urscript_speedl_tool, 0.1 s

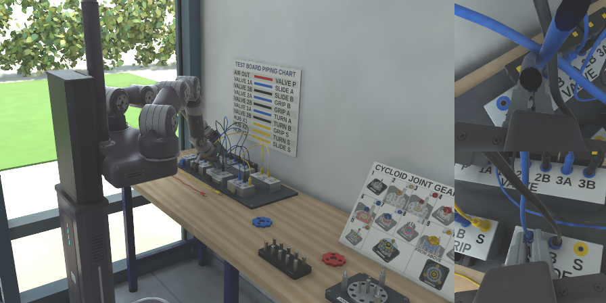R -41 704 1930, 35 75 57, 85 0 -53, 11. L -11 705 2108, 65 75 -9, -14 0 -99, 12. Base. Camera 1517, 0 31 95, 100 -1 0

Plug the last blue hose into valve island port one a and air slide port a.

speedl(in_tool([0.039, -0.002, -0.022, 0.00, 0.00, 0.00]), a=5) # right
rq_move(255) # right
speedl(in_tool([0.031, -0.004, -0.024, 0.00, 0.00, 0.00]), a=5) # left
rq_move(255) # left
set_base([0.000, 0.000, 0.00])
